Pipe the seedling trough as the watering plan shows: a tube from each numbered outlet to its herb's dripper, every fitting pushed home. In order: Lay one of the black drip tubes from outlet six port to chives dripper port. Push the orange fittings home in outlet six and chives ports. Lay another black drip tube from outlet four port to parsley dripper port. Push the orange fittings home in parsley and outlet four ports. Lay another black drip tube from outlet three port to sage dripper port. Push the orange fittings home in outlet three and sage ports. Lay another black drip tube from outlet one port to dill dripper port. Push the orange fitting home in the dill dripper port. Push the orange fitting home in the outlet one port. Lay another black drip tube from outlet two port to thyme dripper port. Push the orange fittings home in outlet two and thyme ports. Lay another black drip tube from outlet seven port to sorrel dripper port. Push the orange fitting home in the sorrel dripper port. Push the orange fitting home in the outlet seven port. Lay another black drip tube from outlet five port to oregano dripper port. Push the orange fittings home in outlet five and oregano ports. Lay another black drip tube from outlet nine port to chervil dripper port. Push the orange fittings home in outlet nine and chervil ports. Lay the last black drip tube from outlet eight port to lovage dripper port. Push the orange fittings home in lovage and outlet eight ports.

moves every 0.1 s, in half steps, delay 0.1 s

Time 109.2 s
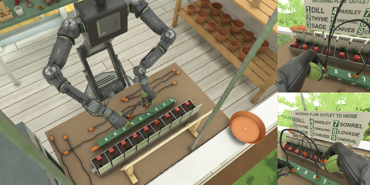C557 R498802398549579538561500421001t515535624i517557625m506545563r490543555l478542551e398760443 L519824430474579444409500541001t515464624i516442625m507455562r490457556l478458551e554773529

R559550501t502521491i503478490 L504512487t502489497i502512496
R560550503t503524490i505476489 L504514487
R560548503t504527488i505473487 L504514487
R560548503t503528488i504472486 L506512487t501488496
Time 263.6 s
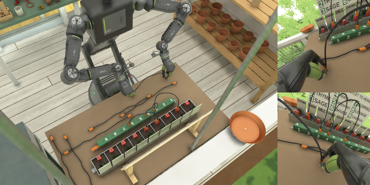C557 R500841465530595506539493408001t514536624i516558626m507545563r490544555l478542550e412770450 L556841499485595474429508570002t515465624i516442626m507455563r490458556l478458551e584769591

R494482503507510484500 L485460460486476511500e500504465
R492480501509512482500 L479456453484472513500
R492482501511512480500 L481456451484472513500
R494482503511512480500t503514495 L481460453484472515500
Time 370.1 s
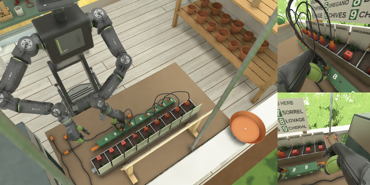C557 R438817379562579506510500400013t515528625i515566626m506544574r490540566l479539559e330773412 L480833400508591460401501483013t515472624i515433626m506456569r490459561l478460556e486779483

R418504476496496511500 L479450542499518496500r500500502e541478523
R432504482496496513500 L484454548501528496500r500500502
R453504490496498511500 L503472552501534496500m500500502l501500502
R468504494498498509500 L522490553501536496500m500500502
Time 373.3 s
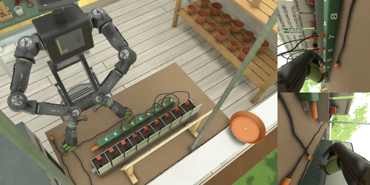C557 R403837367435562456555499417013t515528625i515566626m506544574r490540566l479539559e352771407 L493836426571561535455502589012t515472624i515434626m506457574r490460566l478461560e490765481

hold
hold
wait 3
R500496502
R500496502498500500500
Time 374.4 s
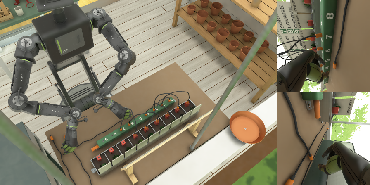C557 R403837367435562455555498417013t515528625i515566626m506544574r490540566l479539559e352771407 L493837426571561535455502589012t515472624i515434626m506457574r490460566l478461560e490765481

R511538506500496500500e521522506 L494532501500486500500
R507532505e515518505 L496524501500492500500
R505522505500498500500 L498518502500496500500
R501514504 L500512502
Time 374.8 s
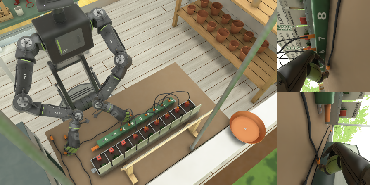C557 R405845367436562454557498418013t515528625i515566626m506544574r490540566l479539559e355775408 L492844426567561542446501584012t515472624i515434626m506457574r490460566l478461560e485771479

R501512504 L500512502
R500512502 L500510502
L501506504
hold
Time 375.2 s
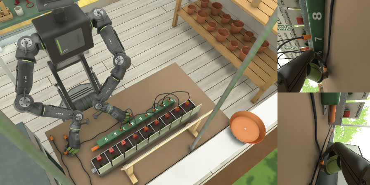C557 R405848368436562454557498418013t514528625i515566626m506544574r490540566l479539559e357777409 L492846426567561542446502584012t514472624i515434626m507457574r490460566l478461560e483773479

Lt501500500
hold
Ri500499500
L501498504t502500500
Rt502500500i499499500
hold
R498502502 L501502504
Li500501499
Rt503500500
L502502502
Rt504500500i500500499 Lt503501501
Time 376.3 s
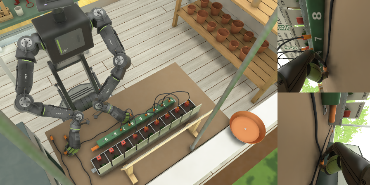C557 R405849368436562454558498418012t514528624i515566626m506544574r490540566l479539559e357777409 L492847426567561542446502584011t514472624i515435625m506457574r490460566l478461560e483773479

Rt503505500i501494500 Lt502496500i501502500
R496502503t502505500i501495500 L503504504t502490497i501508498m500500497r500500498l500499498
R494504503 Lt502482495i502515496r500500497l501500497
Rt501506500i501493500 L503506504t503483494i503516495m500500497l501499497
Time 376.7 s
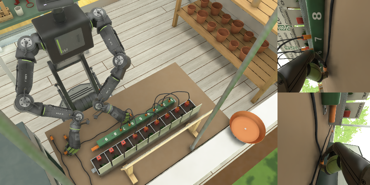C557 R405848368436562454558498418010t514529625i515564626m506544574r490540566l479539559e357777409 L492847426567561542446502584008t514470624i515436625m507457574r490460566l478461559e483774479

Li502513496m500500497r500500497l501499497
R496504503t501505500i501492499 Lt502489497i502513496m500500497r500500497
Rt501506500i501490499 Lm500500497r500500497l500500498
Rt501504500i502489499 Lm500500497r500500497l500500498
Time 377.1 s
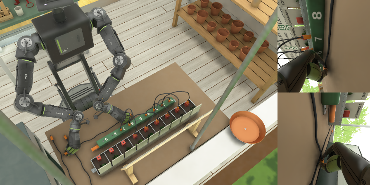C557 R405848368437562453558498418003t514534625i515562627m506544574r490540566l479539559e356777409 L492847426567561541446502584000t515463622i516440624m507457569r490460561l479460555e483774479

Rt502505498i502490497m500500499 Lt502487496i503514495m500500497l500500498
Rt502512495i503484494m500500497r500500498l500501498 Lm500500497r500499497l500499498
Rt503519492i504478490r500500497l501500497
Rt502519493i504478491m500500497l501500497 Li502515495m500499498l500499498
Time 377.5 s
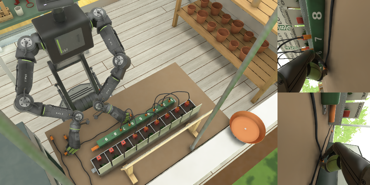C557 R405848368437562453558497418001t515536624i515560627m506544573r490540565l479539558e356777409 L492846426568561542446503584000t515463623i516440624m507457565r490460558l479459553e483774479

Ri504477491m500500497r500500497l501501497 Lm500499498r500499499
R497500505505500495500m500500497r500500497l501501497 L499500506497500507500
R495488507514500485500m500500497 L499488506491500518500
R501480514518500476500m500500497r500500497l500500498 L498480511484498525500t502487495i503516494m500499499r499499499
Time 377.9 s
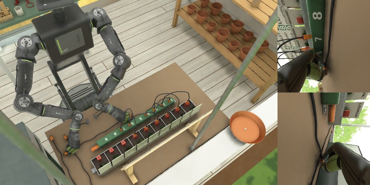C557 R405848368439565455558498418000t515536624i515559626m507544569r490540561l479540555e353776409 L492846426565564540446502584001t515463623i516440624m507456563r490459557l478459551e486772480

R508474523517500472500t502516495i504480493m500500497l500500498 L495476515481498528500t501488496i502513496
R512476532519502472500t501511497i502486495m500500497r500501497l500500498 L493478520481500528500t501494498i501507498r499499499
R515478536520502474500t501509497i501488496m500500497l500501498 L496480523483500528500t501496499i501505499r500499499
R517484538520500474500t502510497i499489496m500500497e473486499 L496484525483498528500
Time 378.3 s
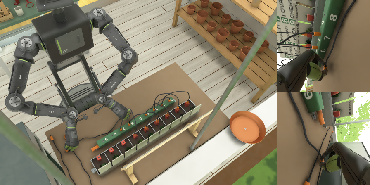C557 R407845372451580464557498418001t514535625i518558627m507544566r490540558l479540553e346773408 L491843428552579532445502584001t515464623i516440625m507455562r490458556l478459551e496768486

R517488538520500474500t502511497i501490497m500501498r500501499 L496486523483498528500
R515488538519502472500l500501499 L496488523483500528500t500494498i500506498
R515488538517502472500 L496486525483500528500e542490551
R513486536518502474500r499501499l500501500 L495486527481498528500e541490556
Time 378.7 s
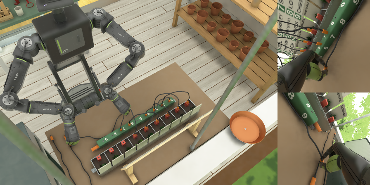C557 R411843381469592477556499417002t515535625i516558626m507545563r490542557l479541551e339771409 L489841432534592521445501583002t515465623i516440625m507455562r490457556l478459551e506766497

R515484536520500474500 L494486525481498528500
R512488530516500479500 L496490521486500523500
R505494517
R501498506502500498500
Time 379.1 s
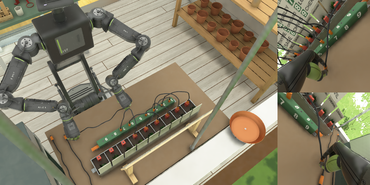C557 R415840389487599491555500417002t515535625i516559627m507545563r490543556l478542551e333770410 L487839437514599508444501583002t515465623i516440625m507455562r490457556l478459551e515765509

R500498500
L500498502
hold
hold
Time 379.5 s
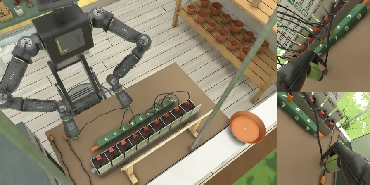C557 R415840389487599491555500417002t515535625i516559627m507545563r490543556l478542551e333770410 L487839437514599508444501583002t515465623i516440625m507455562r490457556l478459551e515765509

hold
R517484513504506489500t502512496i502487496 L501488506491488506500t501492498i501508498m500500501
R533470523510510478500t502515495i502484494 L504478509479476510500t501489497i502511497
R538466528511510474500t502516495 L506476511476472513500
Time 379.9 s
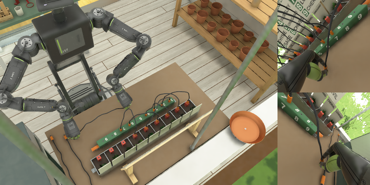C557 R418838390493600494553499415002t515535625i516558627m507545563r490543556l478542551e333771410 L487837437511599504439503579002t515464623i516440625m507455563r490457556l478459551e516766512

R537466526511510474500i503484494 L504476513478472512500i502512496
R537466526511512474500 L504476511478472512500t501489497
R537466526511512474500e508500499 L502478510478474512500e508504521
R538466528511510474500 L504478511477472510500
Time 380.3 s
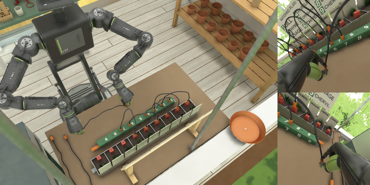C557 R427831396513599502545496411002t515535625i516558626m507545563r490543556l478542551e333771410 L488832439502599488423509564001t515464624i516440625m507455563r490457556l478459551e518768518

R540466527511510474500 L504476509477472510500
R537468526512510475500 L504478509478474512500
R537468524512510475500 L504478509478474512500
R538468519511510474500 L505478507478472512500
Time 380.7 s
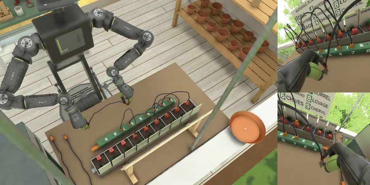C557 R436824402532594509537497407002t515535625i516558626m507545563r490543556l478542551e335773410 L489827440497596471411511545001t515464624i516440625m507455563r490457556l478459551e519770522

R539466511511512474500 L507478503477472510500
R552456493508510478500 L510472498477474510500e499506504
R565448476507508482500 L511466494478474512500e500500502
R572442462507506484500 L518462487478474512500e500498500
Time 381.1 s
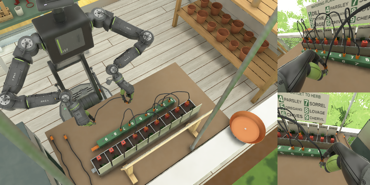C557 R445817403548587513529498404002t515535625i516558626m507545563r490543556l478542551e338775410 L490823440496590457404509526001t515464624i516440625m507455563r490457556l478459551e519772524

R571442454505506485500 L521466482479474510500e499500496
R574450448506506487500t502517494i502483494 L522472478481476510500
R575464444504504489500t502520492i503480492e568488494 L521480470483480509500
R579482441502502491500t503523491i504477491e577488498 L525490461489488504500
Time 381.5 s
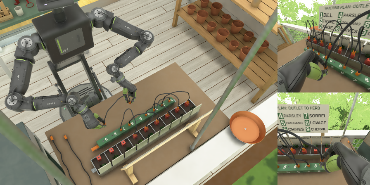C557 R464804391558580515525501403002t515535625i516558626m507545563r490543556l478542551e355772408 L495815434499581441400502504001t515464624i516440625m507455563r490457556l478459551e518773522

R581504442499502496500t503526489i505474488e584494505 L530502454
R572522450t504528488i506472487 L530516454t501487495i502513495
R556536459t504530486i506469485 L527530458
R534542475 L523536467t502484494i503516494
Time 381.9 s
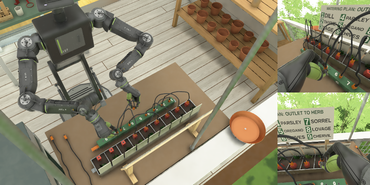C557 R481807379560578515524501403001t515536624i516558626m507545563r490543556l478542551e371772409 L502817424500579439400500500001t515464624i516441625m507455563r490457556l478459551e516774518

R517548491 L518542474t502481493i503518493e489514484
R506550499 L514544477t503478491i504521491e487516482
R504546499t503523491i504476490m500500499r500501499 L511540480t503476490i504524490e487516484
R500528500t502514495i503484494l500500499 L506526491t503474488i504526487
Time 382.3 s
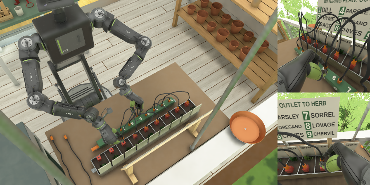C557 R485816376560578515524500403000t515536624i516558626m507545563r490543556l478542551e375775412 L506826418500579439400500501001t515463624i517441625m507455563r490457556l478459551e514777515

Ri502484494 Lt504477490i501523489m500500499
R498498502 Lt506485495i500515494l500499500
Rt502515495 L498496502t507490497i500510496
hold
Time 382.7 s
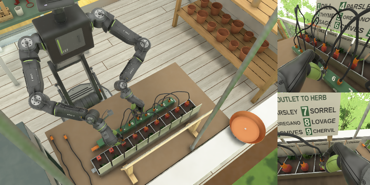C557 R486820376560578515524500403002t515535624i516558626m507545562r490543555l478542550e376777412 L507829416500579438400501501000t512463623i517441625m507455562r490457556l478458551e513778515

hold
Lt502488496
hold
hold
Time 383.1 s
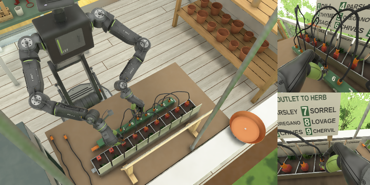C557 R486820376560579515524500403002t515535624i516558626m507545562r490543555l478542550e376777412 L507829416500579438400501501001t516464624i516440625m507455562r490457556l478458551e513778514

hold
hold
R498504500500500502500 L498506500511500502500
R500510500501500504500 L498512498521500502500
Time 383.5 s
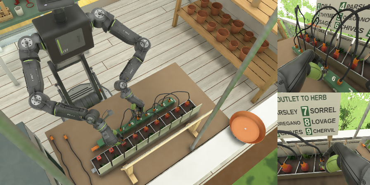C557 R486820376560579515524500403002t515535624i516558626m507545562r490543555l478542550e376777413 L507829416500579439400500501001t516464624i516440625m507455562r490457556l478458551e513778514

R500508502 L498510498514500501500
R498506502 L498508500
R496506503 L498506502
R498504502 L496504503
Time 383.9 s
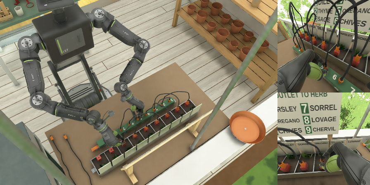C557 R486822376559580515524501403002t515535624i516558626m507545562r490543555l478542550e377777413 L507832416499584446400499500001t516464624i516440625m507455562r490457556l478458551e512778512

L498504502t500486495i502514495
Lt501483494i503517494
Lt501480492i503520492
Lt501478491i504522491
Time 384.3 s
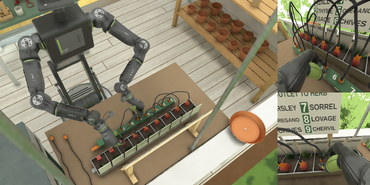C557 R486823376559580515524501403002t515535624i516558626m507545562r490543555l478542550e377778413 L507832416499584446400499500001t516463624i516441625m507455562r490457556l478458551e512778512

Lt502475489i505525489
Lt502474488i505526488
R498500502 L496506503
R498504502 L496510503
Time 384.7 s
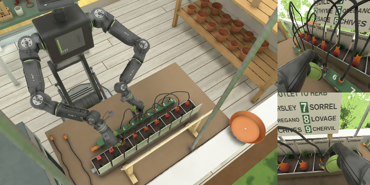C557 R486823376559580515524501403002t515535624i516558626m507545562r490543555l478542550e377778413 L507832416499584446400499500000t516463623i516441625m507455562r490457556l478458551e512778512

R498506502t501518494i503483494l501500501 L496510503
Rt502520492i504480492 L496510503
Rt502523491i504477491
Rt502526490i503474489
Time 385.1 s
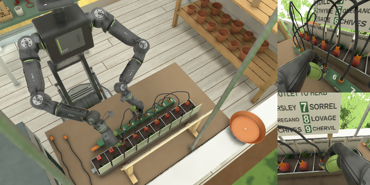C557 R486823376559579515524501403001t515536624i518558627m507545562r490543555l478542551e378778413 L507832416500584446400500500000t517462623i516441625m507455562r490457556l478458551e512778511

Rt502528488i502471486 Lt500475489
Rt503530486i503469484
Rt504530486 L496506503
L496502503
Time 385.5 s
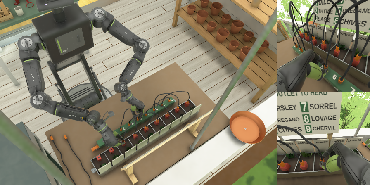C557 R486823376559579515524501403000t514536624i517558627m507545562r490543555l478542551e378778413 L507832416499584446400500500000t517463623i516441625m507455562r490457556l478458551e512778511

L498498502
L498494502
L500492498
L501492496t501481492i503521491
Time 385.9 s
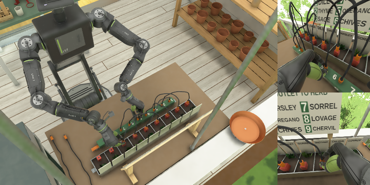C557 R486823376559579515524501403000t514536624i516558626m507545562r490543555l478542551e378778413 L507832416499584446400499501000t514462623i516441625m507455562r490457556l478458551e512778511

Lt502489497i502513496
Lt503490497i502512496
hold
Li502511496
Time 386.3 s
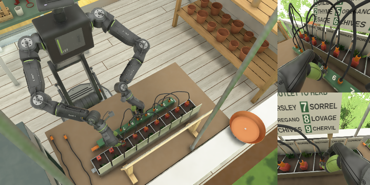C557 R486823376559579515524501403000t514536624i516558626m507545562r490543555l478542551e378778413 L507831415499584446400499501001t513464624i516441625m507455562r490457556l478458551e512778511

hold
hold
L498496500
L498496498
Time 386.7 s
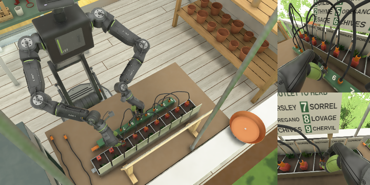C557 R486823376559579515524501403000t514536624i516558626m507545562r490543555l478542551e378778413 L507831415499584446400499500001t513464624i516441625m507455562r490457556l478458551e512778511

Rt506530487
hold
Lt504489496
hold
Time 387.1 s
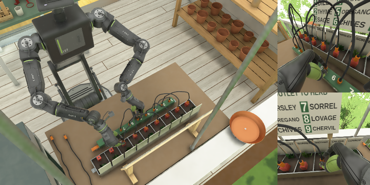C557 R486823376559579515524501403000t515536624i516558626m507545562r490543555l478542551e378778413 L507831415499584446400499501001t513464624i516441625m507455562r490457556l478458551e512778511

hold
hold
hold
hold
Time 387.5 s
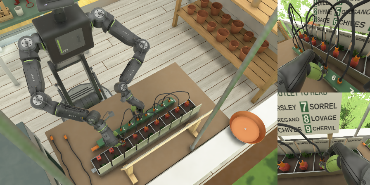C557 R486823376559579515524501403000t516536624i516558626m507545562r490543555l478542551e377778413 L507831415499584446400499501001t515464624i516441625m507455562r490457556l478458551e512778511

L499500506487500498500
L498500509479500496500e506510521
L498502509486500499500
L498504502494500499500
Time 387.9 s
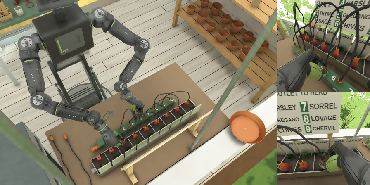C557 R486823376559579515524501403000t516536624i516558626m507545562r490543555l478542551e377778413 L507831416500579438400501500001t515464624i516441625m507455562r490457556l478458551e513779514

L498506500
L498506500
hold
Lt502488496i502512496
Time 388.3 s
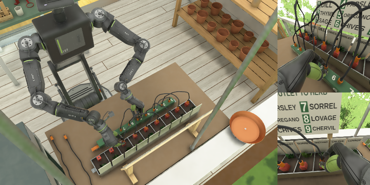C557 R486823376559579515524501403000t516536624i516558626m507545562r490543555l478542551e377778413 L507832416501578438400501500001t515464623i516441625m507455562r490457556l478458551e512780514

Lt501485495i502515495
Lt502482493i503518493
Rt503530486i505470485 Lt502479492i503521491
Lt503477490i504523489
